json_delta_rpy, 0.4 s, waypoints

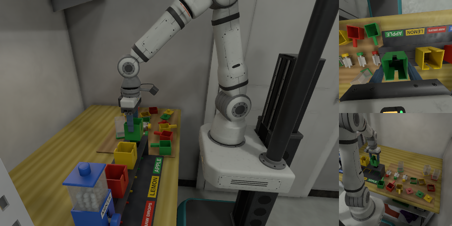R 453 103 210, 0 0 -100, 0 100 0, 59. Base. Camera 275 688 549, 6 -90 -43, -100 -8 2

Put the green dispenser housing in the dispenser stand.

{"arm": {"position": {"x": 0.5, "y": -1.1, "z": -21.9}, "rotation": {"roll": 0.0, "pitch": 0.0, "yaw": 0.5}, "grip": 0.47}}
